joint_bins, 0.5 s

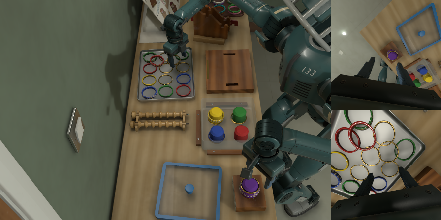R joints 121 76 -123 103 -83 89 -92, 402 -422 61, -5 -2 -100, -89 -45 5, 70. L joints 133 52 -112 90 -65 103 -130, 450 309 247, -1 0 -100, 25 -97 0, 60. Torso joints 255. Base. Camera 816 716 1209, -17 -60 -78, -92 37 -8

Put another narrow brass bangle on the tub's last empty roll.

123 135 130 104 123 130 96 162 128 128 128 128 128 128 128 140 128 128 128 128
